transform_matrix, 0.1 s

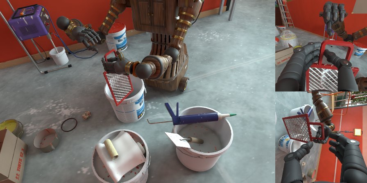R 552 -149 746, 9 92 -37, 3 37 93, 44, tips 0 -32 145, 23 30 146, 0 30 146, -23 30 146. L 599 -53 686, -8 -99 -8, -100 8 -1, 6, tips 0 15 144, 23 -8 146, 0 -9 146, -23 -11 146. Camera 1145 510 1204, -57 -42 -71, -48 87 -13
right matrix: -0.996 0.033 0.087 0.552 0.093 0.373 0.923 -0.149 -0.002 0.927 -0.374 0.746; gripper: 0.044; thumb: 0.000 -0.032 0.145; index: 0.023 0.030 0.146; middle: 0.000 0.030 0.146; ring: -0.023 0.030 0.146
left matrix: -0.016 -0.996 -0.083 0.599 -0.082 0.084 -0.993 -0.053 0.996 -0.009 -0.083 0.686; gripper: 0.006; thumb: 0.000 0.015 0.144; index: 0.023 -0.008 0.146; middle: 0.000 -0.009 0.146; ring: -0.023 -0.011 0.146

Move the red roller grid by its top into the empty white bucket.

right matrix: -0.993 0.032 0.111 0.552 0.115 0.377 0.919 -0.121 -0.013 0.926 -0.378 0.741; gripper: 0.031; thumb: 0.000 -0.024 0.145; index: 0.023 0.025 0.146; middle: 0.000 0.025 0.146; ring: -0.023 0.025 0.146
left matrix: -0.015 -0.996 -0.082 0.599 -0.083 0.083 -0.993 -0.053 0.996 -0.008 -0.084 0.686; gripper: 0.000; thumb: 0.000 -0.013 0.129; index: 0.023 0.007 0.139; middle: 0.000 0.007 0.139; ring: -0.023 0.005 0.139
